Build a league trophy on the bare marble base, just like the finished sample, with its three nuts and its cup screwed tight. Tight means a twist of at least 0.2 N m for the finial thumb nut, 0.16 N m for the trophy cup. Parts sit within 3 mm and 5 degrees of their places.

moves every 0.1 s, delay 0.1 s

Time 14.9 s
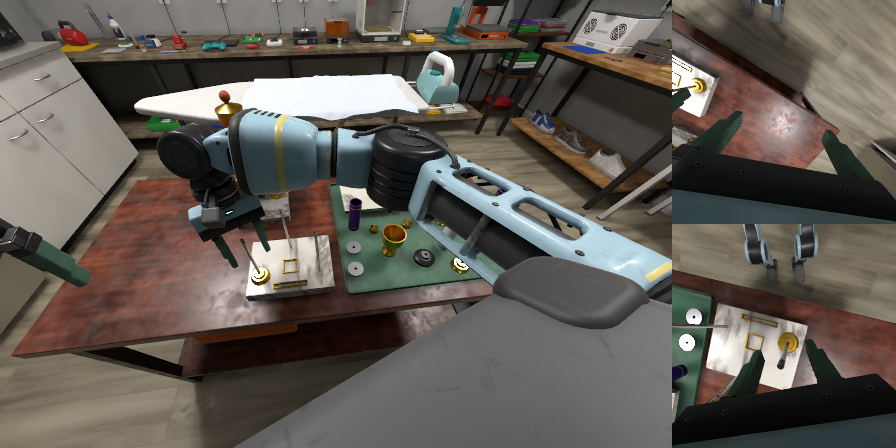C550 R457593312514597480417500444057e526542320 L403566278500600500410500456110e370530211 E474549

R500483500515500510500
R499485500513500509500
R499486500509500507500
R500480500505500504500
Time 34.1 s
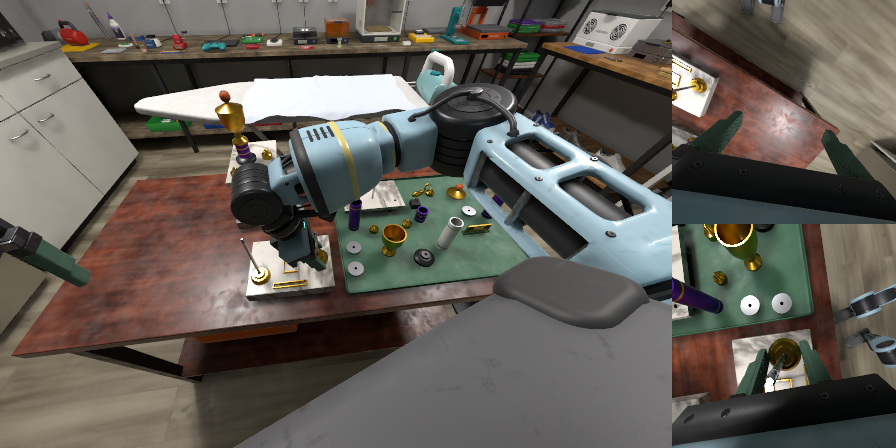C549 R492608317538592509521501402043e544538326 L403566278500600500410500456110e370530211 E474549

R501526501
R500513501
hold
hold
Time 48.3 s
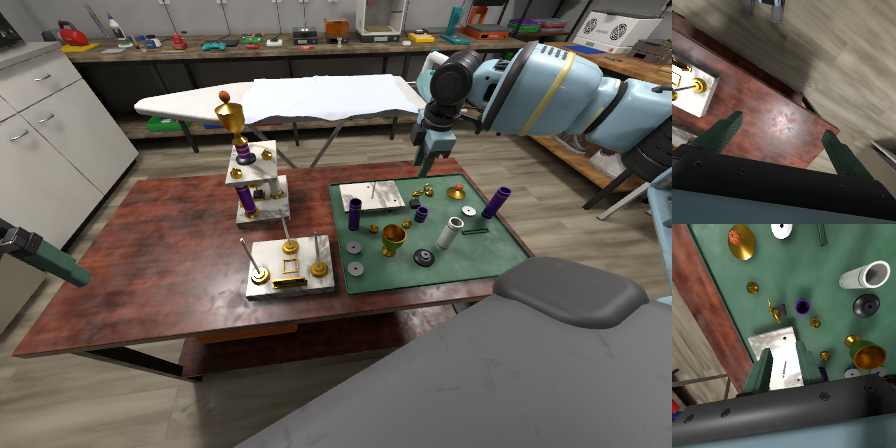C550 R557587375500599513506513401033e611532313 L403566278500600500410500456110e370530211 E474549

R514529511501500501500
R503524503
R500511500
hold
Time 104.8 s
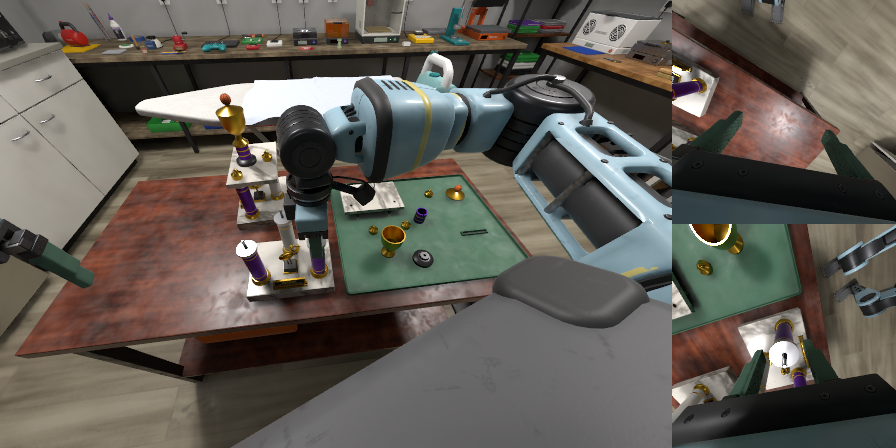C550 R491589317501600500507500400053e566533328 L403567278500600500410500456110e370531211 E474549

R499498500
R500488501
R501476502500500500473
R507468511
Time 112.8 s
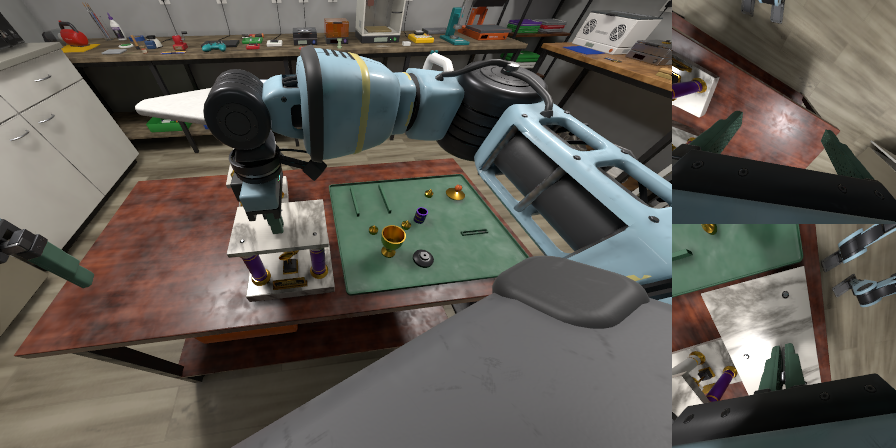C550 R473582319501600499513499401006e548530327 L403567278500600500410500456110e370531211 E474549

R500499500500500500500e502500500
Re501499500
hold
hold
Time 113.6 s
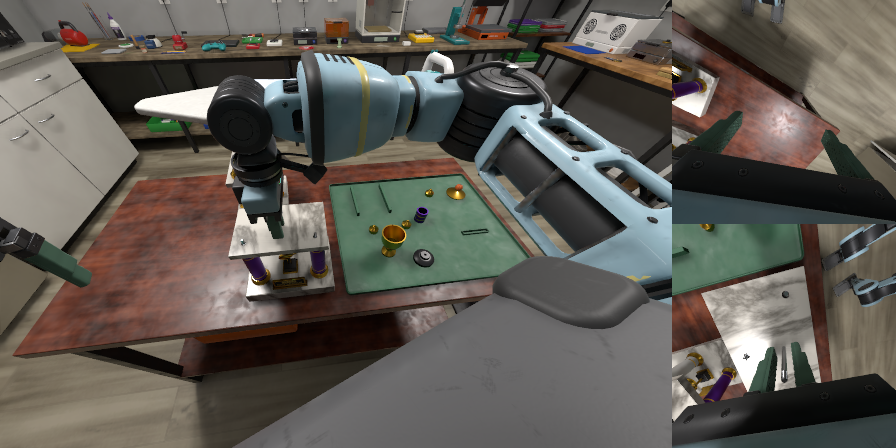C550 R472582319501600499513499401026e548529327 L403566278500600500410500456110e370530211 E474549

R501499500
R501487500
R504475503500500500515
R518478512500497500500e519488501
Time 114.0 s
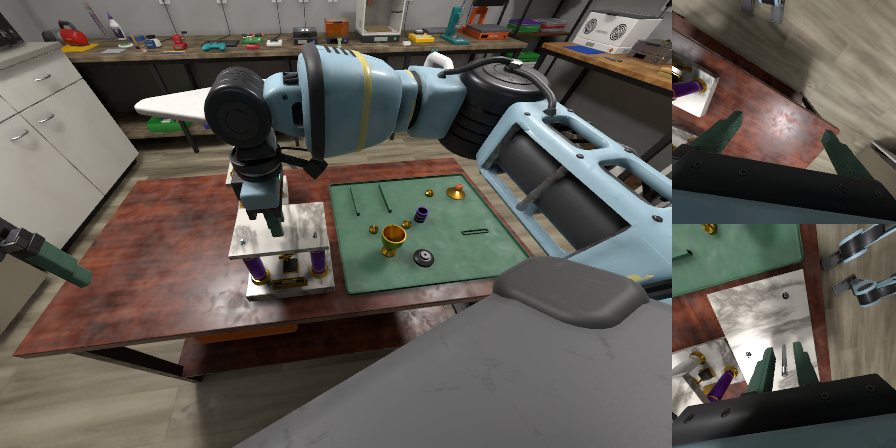C550 R473577319501600499513499401031e549527327 L403566278500600500410500456110e370530211 E474549

R534490523500495500500e535494504
R543501529499493500500e543502504
R544510530499493500500e542510502
R544512529500493500500e543509499
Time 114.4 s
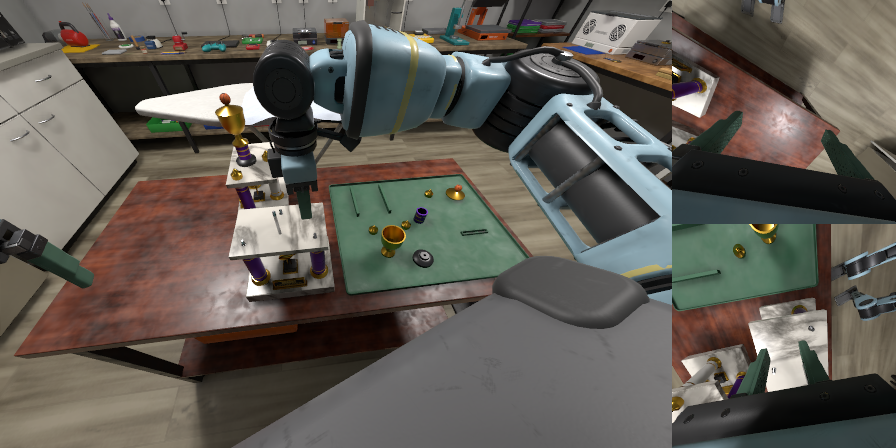C550 R490576331500600498522498403041e566527328 L403566278500600500410500456110e370530211 E474549

R544511529501493500500
R544512530501493500500
R545514530500493500500
R544512530500492500500
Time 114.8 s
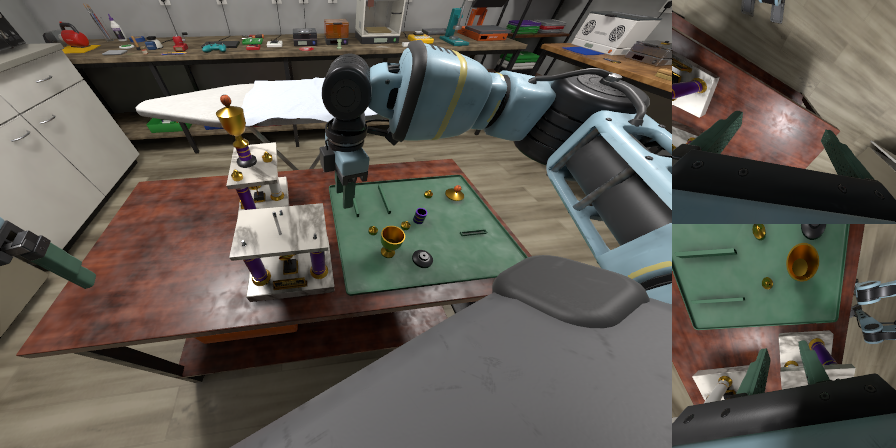C550 R509583344500600499533499406041e584533326 L403568278500600500410500456110e370531211 E474549

R544512530500492499500e531506491
R544512529500493499500e529504490
R545511530501493500500e526503490
R545512530501493500500
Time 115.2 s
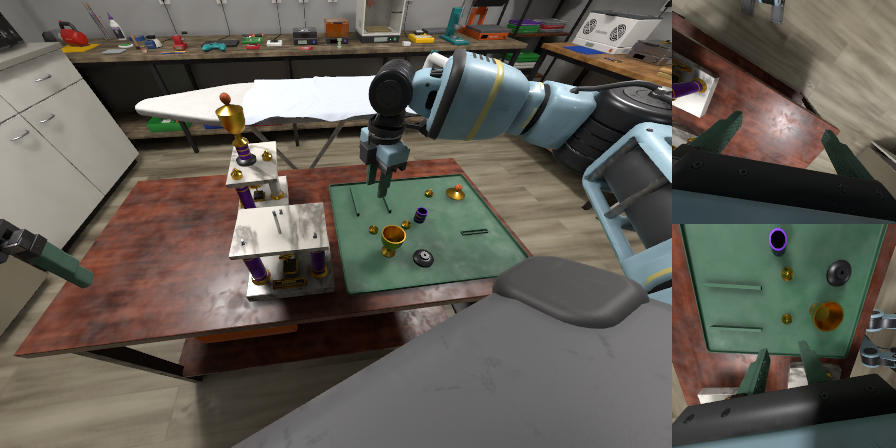C550 R529587357500600499544499410041e596535322 L403567278500600500410500456110e370531211 E474549

R544513530500493500500
R544512529500493500500
R544512530500493500500
R545512530501493500500
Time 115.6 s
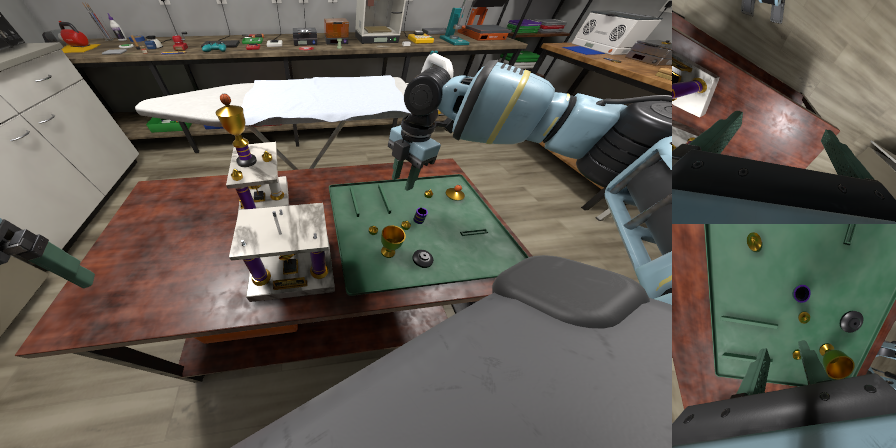C550 R548593370500600499553499415041e604538318 L403567278500600500410500456110e370531211 E474549

R544512529501493500500e507502497
R544512529501493499500e503501499
R544512529501493499500e500504500
R541519527500493500500e496507501
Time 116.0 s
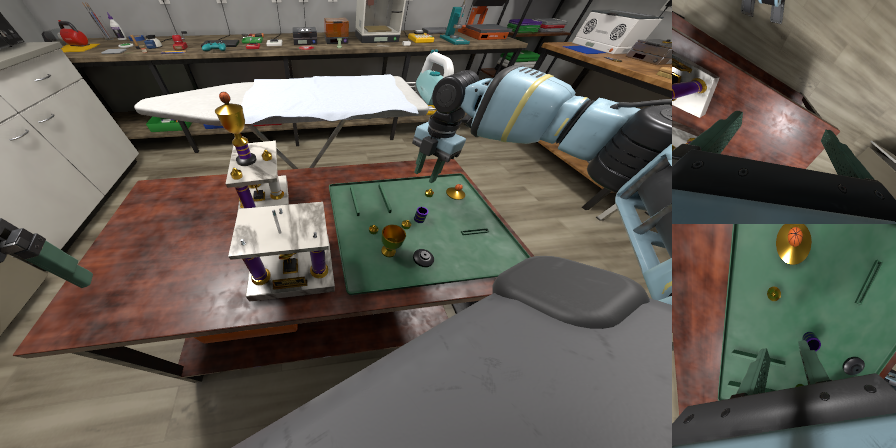C550 R568598383500600499562500421041e606539317 L403567278500600500410500456110e370530211 E474549

R535527523500494500500e492510504
R521531515501496500500e492512505
R507530506
R500518501
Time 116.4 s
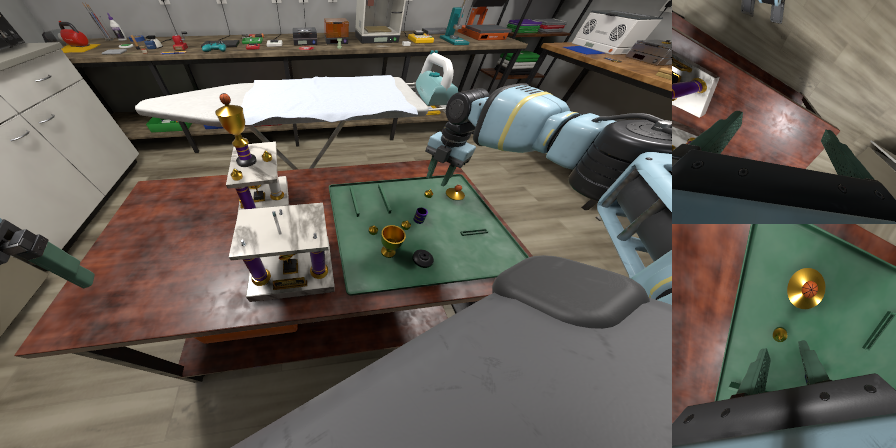C550 R578611390499600499566500425041e603544319 L403567278500600500410500456110e370531211 E474549

R499506500
hold
hold
R498512502500500499500
R497523504500499499500
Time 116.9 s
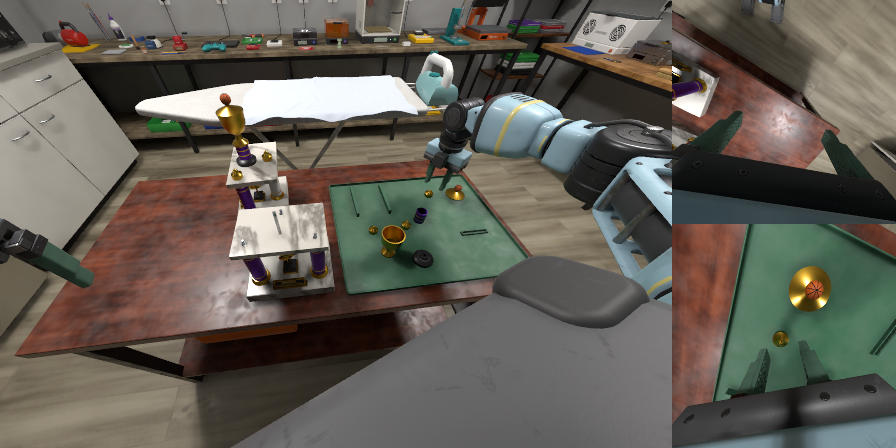C550 R577613390500600500566500425041e601546319 L403567278500600500410500456110e370531211 E474549

R498527503
R500523502
R500514500
hold
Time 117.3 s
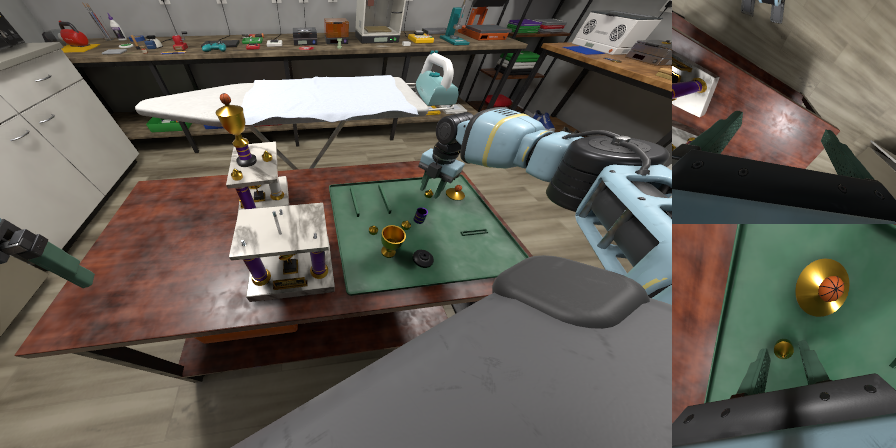C550 R577623391500600500567499426041e598550320 L403567278500600500410500456110e370531211 E474549

R500500500
hold
R500500500500500500480
R500500500
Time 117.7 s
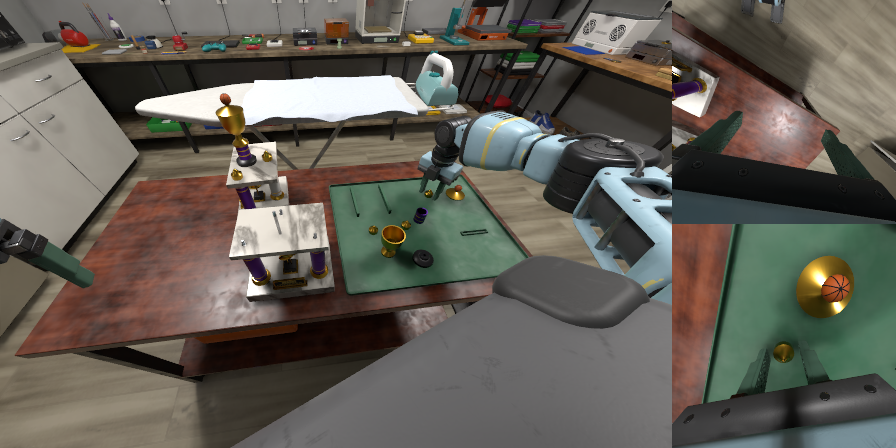C550 R577624391500600500567500426032e598550320 L403567278500600500410500456110e370531211 E474549

hold
hold
R500498500
R497486499500499500494
R492475495500497500500
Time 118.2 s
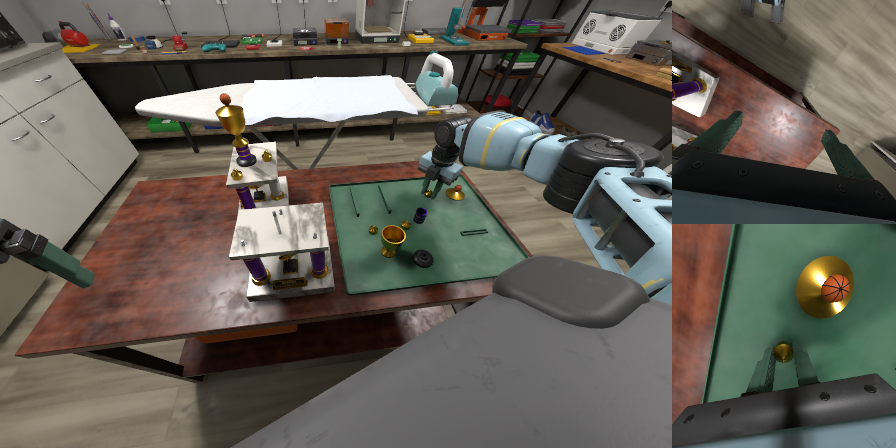C550 R577623391500600500567499426025e599549320 L403567278500600500410500456110e370531211 E474549

R479473486500492500500e511484497
R465475477500486500500
R458477473499483500500
R457478472499483500500
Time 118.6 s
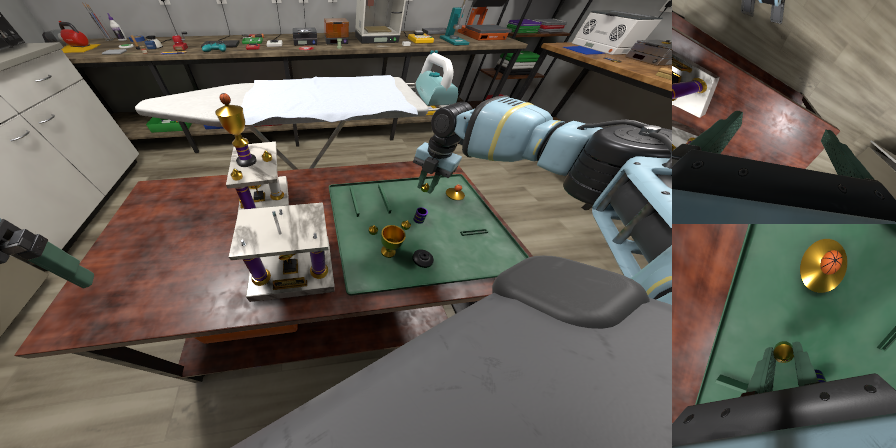C550 R565611384501600501578500437025e603543318 L403567278500600500410500456110e370531211 E474549

R457478472499483500500
R457478472499482501500
R456477473499482501500e491490505
R456478473500483500500e487489507
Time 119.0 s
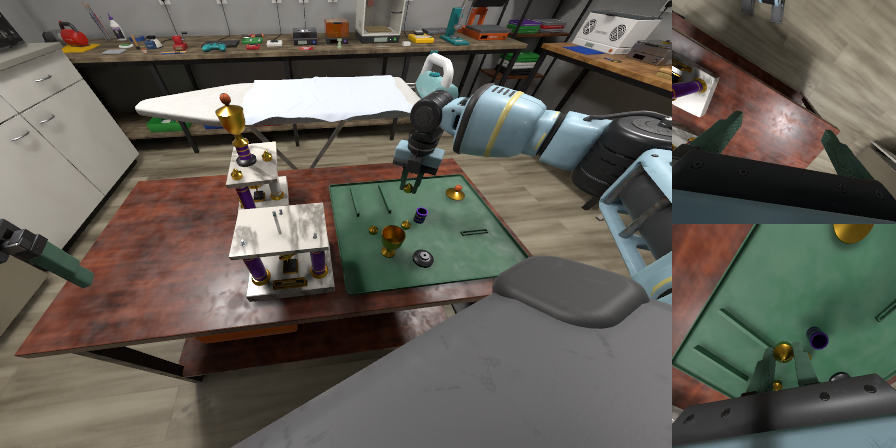C550 R547601372500600500592500460025e602540319 L403567278500600500410500456110e370531211 E474549

R457478472500483500500e484491508
R457478472499483500500e482492508
R458478473499483500500e478490509
R457478473500483500500
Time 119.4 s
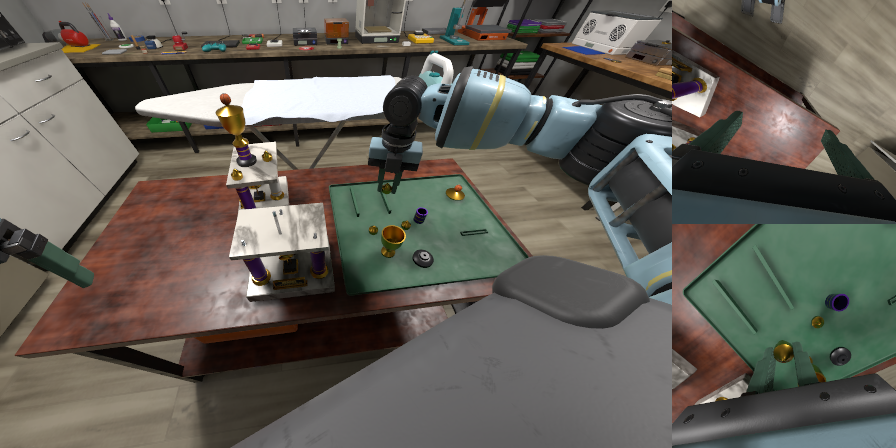C550 R528592360501600500599499485025e594536323 L403567278500600500410500456110e370531211 E474549

R457477472500483501500
R457478472499483500500
R457478473499483500500
R457478473500483500500e467486506
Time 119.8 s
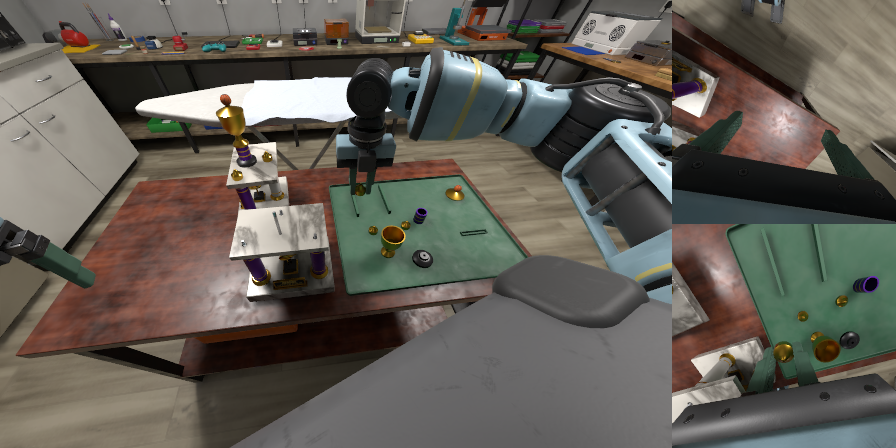C550 R509582348501600500599499511025e581533327 L403568278500600500410500456110e370531211 E474549

R458478472500483500500
R458477472500483500500
R457477472500483501500
R457478472500483501500e460486498
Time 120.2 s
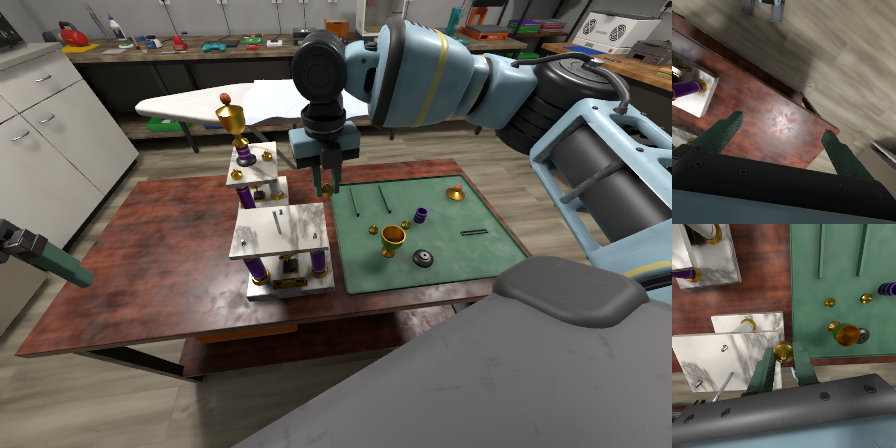C550 R491572335501600500593499537025e564527328 L403567278500600500410500456110e370531211 E474549

R458478472500483500500e458484495
R458478472500483500500e457487493
R457479472500483500500e455489490
R457483473500483501500e456490488
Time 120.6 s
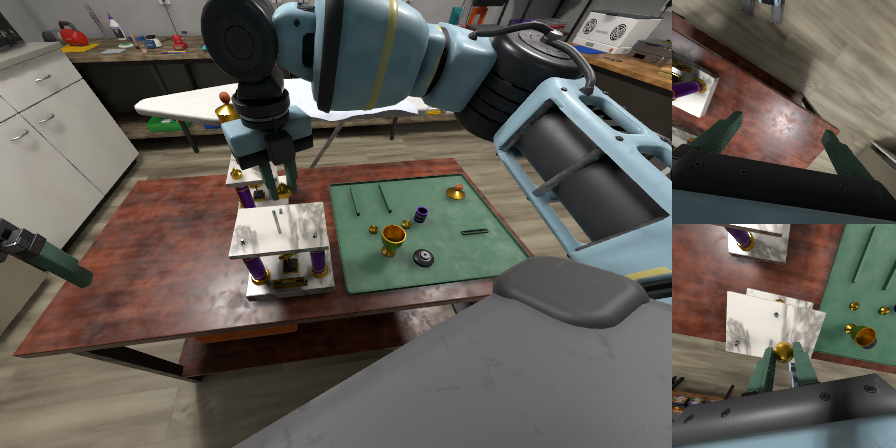C550 R472562323500600500580500560025e545520324 L403567278500600500410500456110e370530211 E474549

R462504475500485500500e463500489
R469523480500488500500e471510492
R482533489500493500500e486518498
R494530497500497501500e497515502
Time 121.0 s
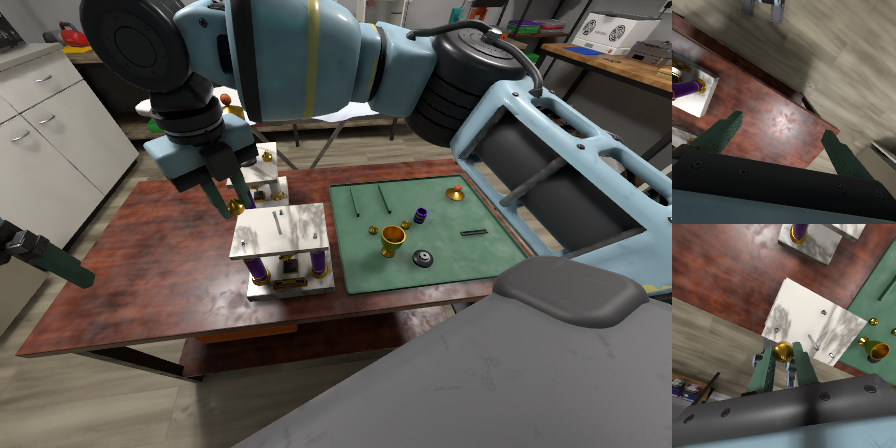C550 R457566313501600500566499575025e532523321 L403567278500600500410500456110e370530211 E474549

R500519499
hold
R500500500
hold
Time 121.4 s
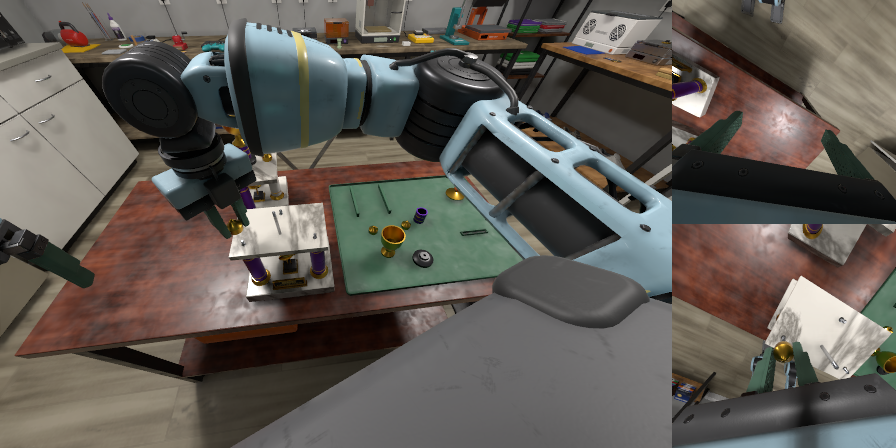C550 R456573312500600500565500576025e532526322 L403567278500600500410500456110e370531211 E474549

R500502500
R500510500501500501500
R500518500502500502500
R501519501
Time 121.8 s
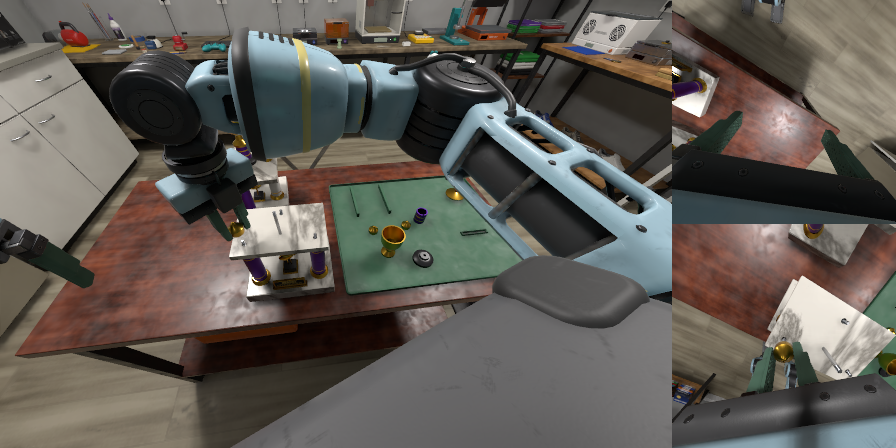C550 R456577312499600502565500576025e533528322 L403567278500600500410500456110e370531211 E474549

R500515501
R500512500
R500510499500504500500
R500507501500522500500
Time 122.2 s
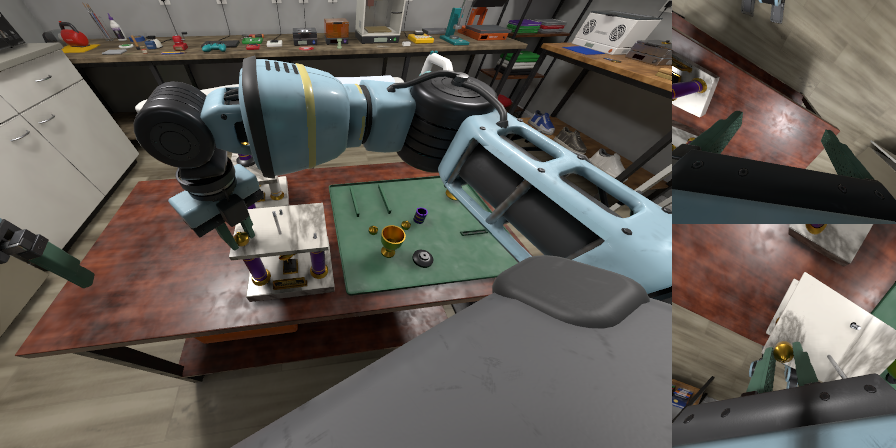C549 R457583312498600502567500574025e533531323 L403567278500600500410500456110e370531211 E474549

R500502501500541500500e498496499
R500501501501551500500
R500501501501553500500
R500501501500553500500e498497499
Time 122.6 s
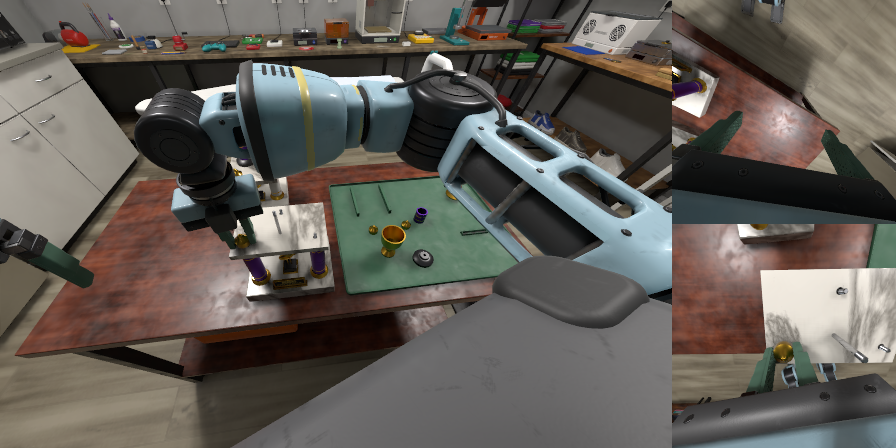C550 R457583312500600503599500515025e532530322 L403567278500600500410500456110e370531211 E474549

R500501501500553500500
R500501501500553499500
R501501501500552499500e497495498
R501501501500552500500
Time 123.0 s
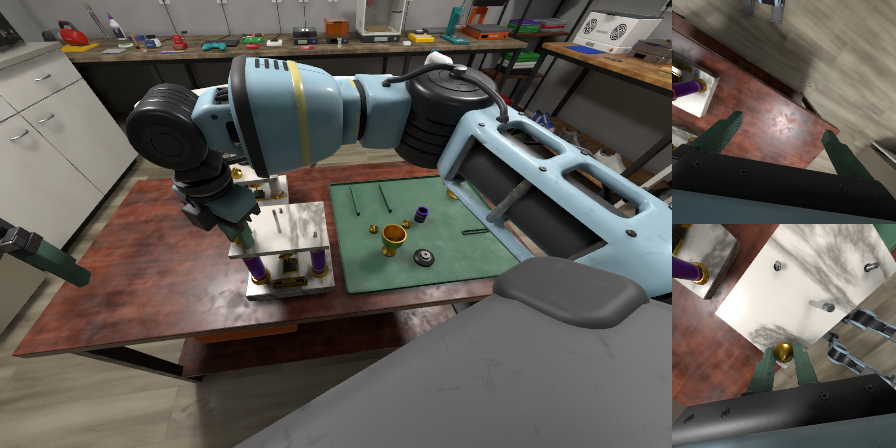C550 R456583312502600501580499440025e531528322 L403566278500600500410500456110e370530211 E474549

R501501501500553500500
R501501501500553499500
R501501501500552499500e498496499
R501501500500552499500
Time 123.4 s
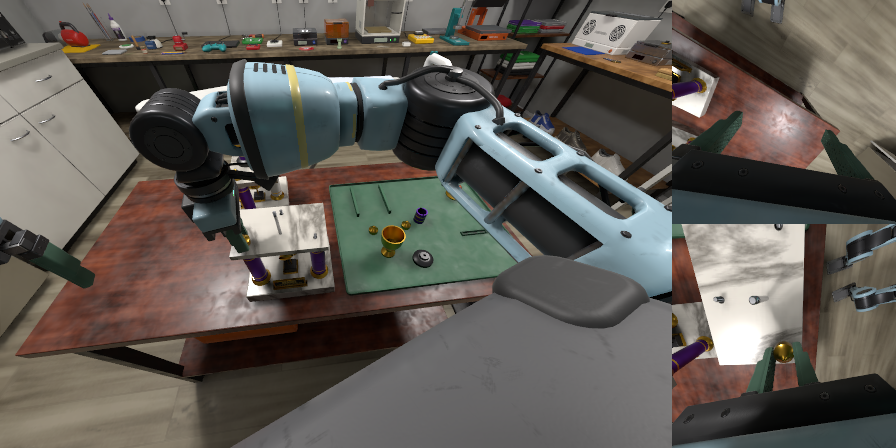C550 R456583312503600499513499401025e531528321 L403567278500600500410500456110e370531211 E474549

R501501500500553499500
R501501500500552500500e502496500 Le499500500
R501501500500552500500
R501501500500553500500
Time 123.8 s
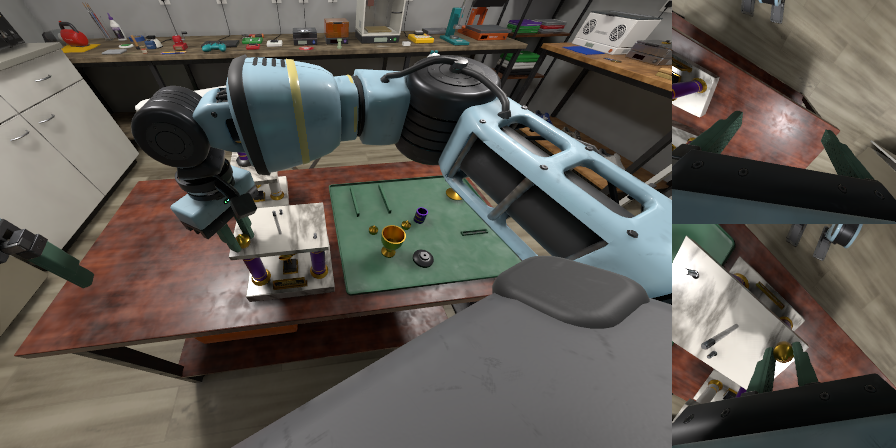C550 R456583312502600497439499421025e532526321 L403567278500600500410500456110e370530211 E474549

R501501500500552500500e503495501
R501501500499552500500
R500501500499552500500e503495500
R500501500500552500500
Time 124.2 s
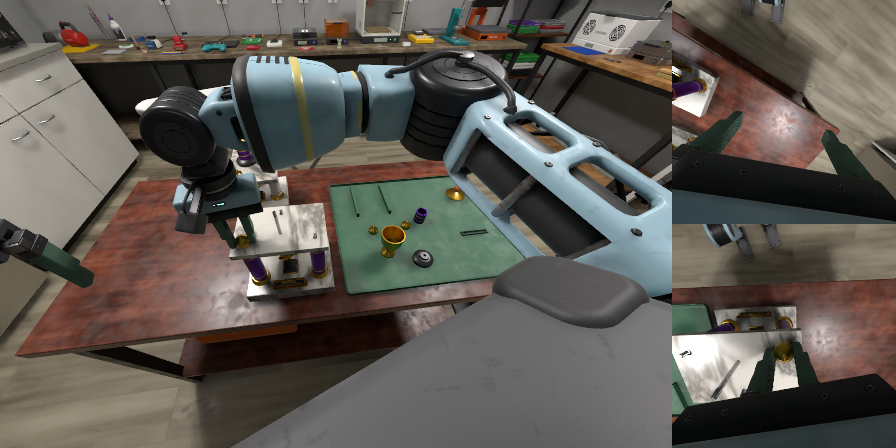C550 R456583313500600496401499488025e533525322 L403567278500600500410500456110e370530211 E474549

R500501500500552500500e503494500
R500501500500553500500 Le500503501
R500501500500552500500e502492499
R499501500500552500500
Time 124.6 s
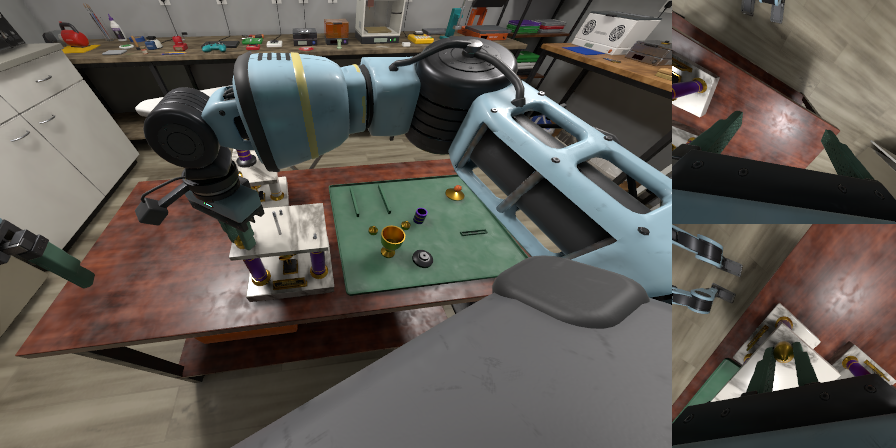C550 R457583312498600497422500562025e534522322 L403567278500600500410500456110e370531211 E474549

R499501500500549500500
R499501500500530500500
R499501500500511500500
hold
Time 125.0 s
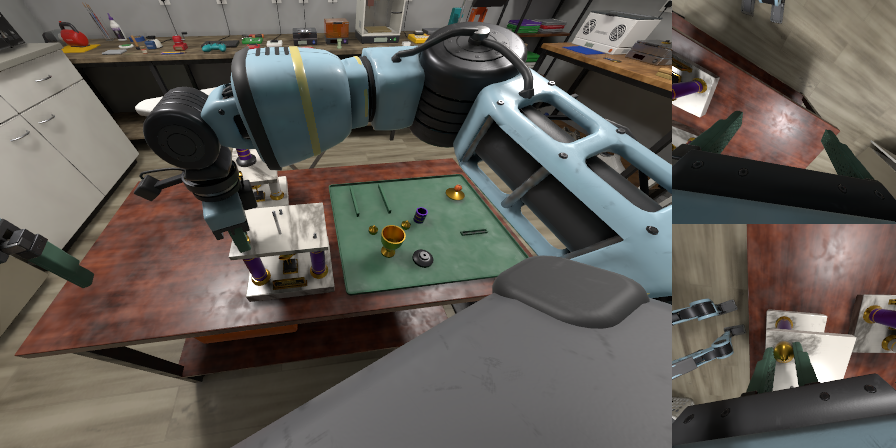C550 R457583312497600499459500591025e534520321 L403567278500600500410500456110e370531211 E474549

hold
R499501500500476500514e500501500
R499501500500453500509
R500501500500445500500
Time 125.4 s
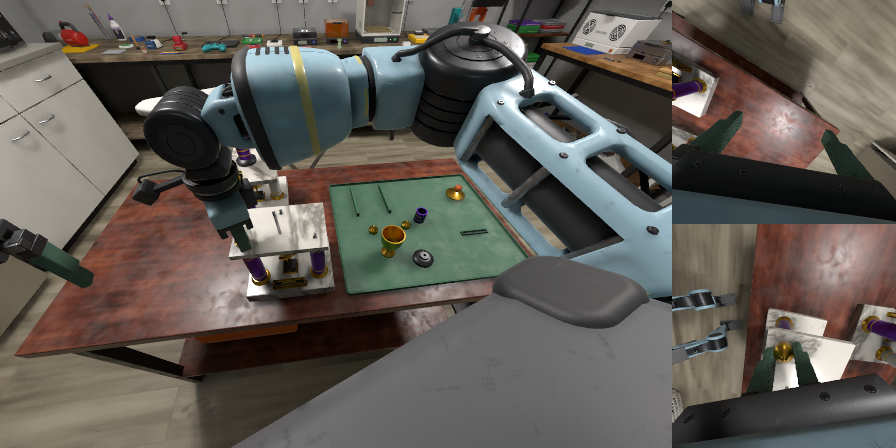C550 R457583312498600498431500573025e534521321 L403567278500600500410500456110e370531211 E474549

R500501499500443500500e499507501
R500501499500443500500
R500500500500444500500
R500500500500445500500e498505500
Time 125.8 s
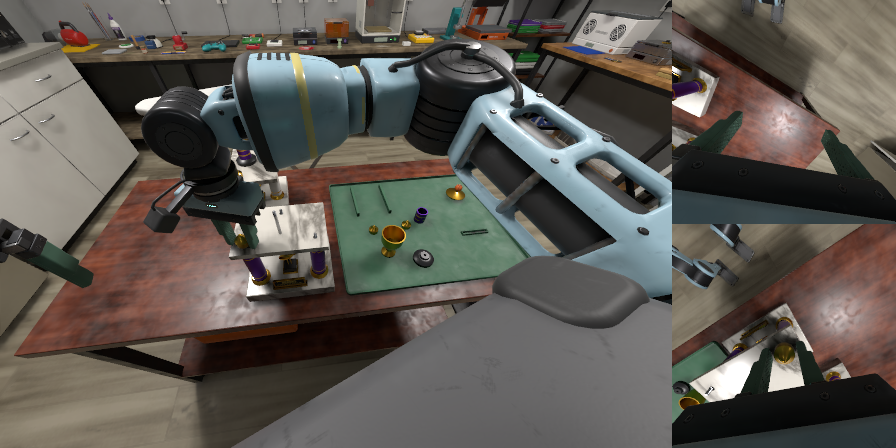C550 R457583312500600497400499496034e533525322 L403567278500600500410500456110e370531211 E474549

R500500500501445500500
R501500500501445500500
R500500500500445500500e499504500
R500500501500445500500
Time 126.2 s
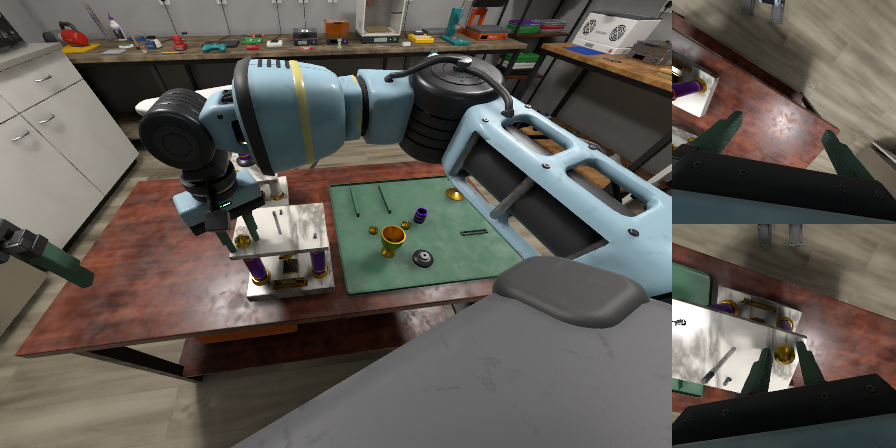C550 R457583312501600498436499423034e532527322 L403567278500600500410500456110e370531211 E474549

R500500500501445500500
R500500500500444500500e499503500
R500500500500445500500
R500500500500445500500e500501500
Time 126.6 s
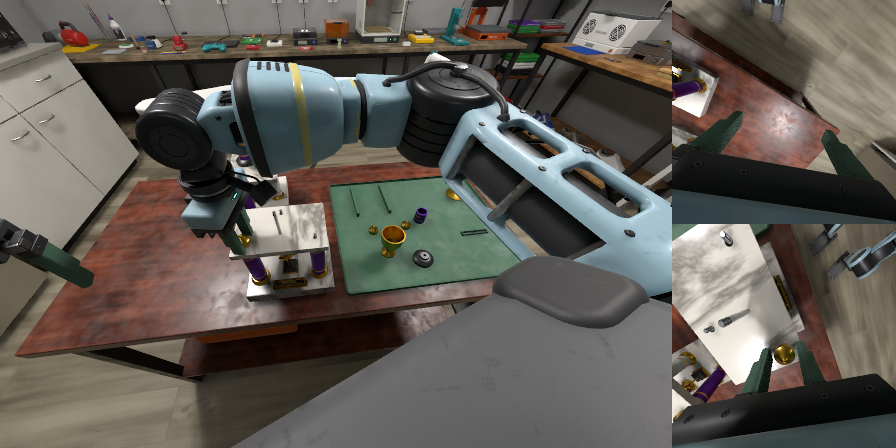C550 R457583313502600499514499401034e532528322 L403567278500600500410500456110e370531211 E474549

R500500500500445500500
R500500500500445501500
R500501500500445501500e501502501
R500500500500445500500
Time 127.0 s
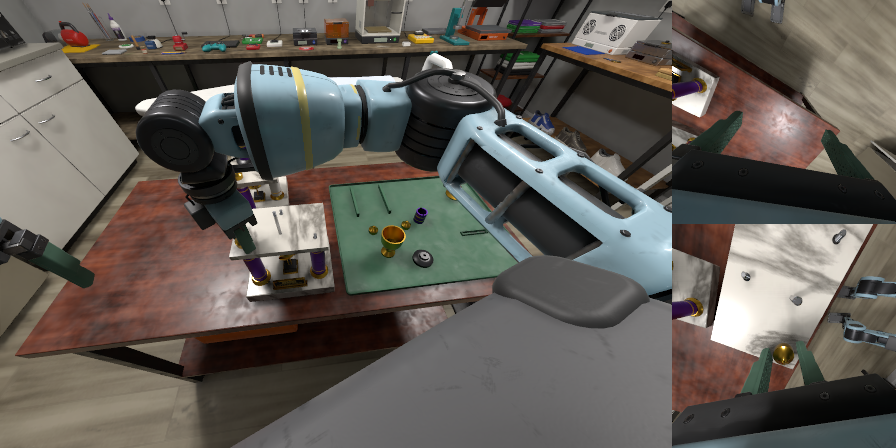C550 R457584312501600500583500444034e532530322 L403567278500600500410500456110e370531211 E474549

R500499500500445500500
R500500500500445500500
R500500501500445500500e499500500
R499500500499445500500
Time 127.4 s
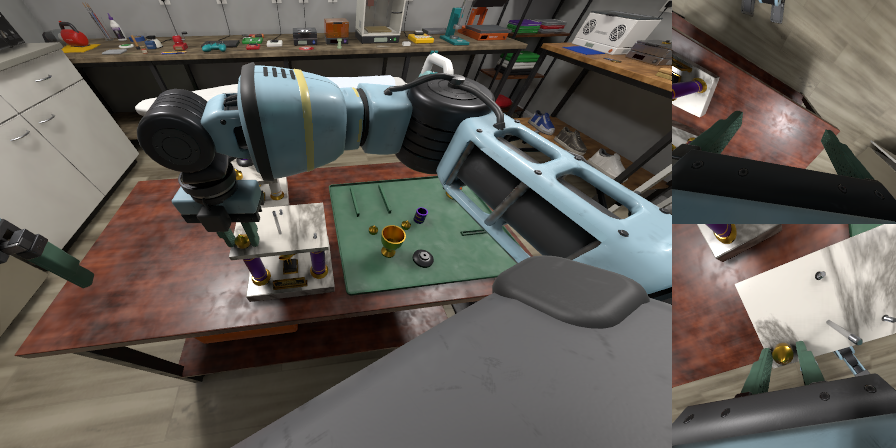C550 R457583313500600500597500524034e533531322 L403567278500600500410500456110e370531211 E474549

R500500500499445500500
R500501500500444500500e499502500
R500500500500445500500
R500500499500445500500
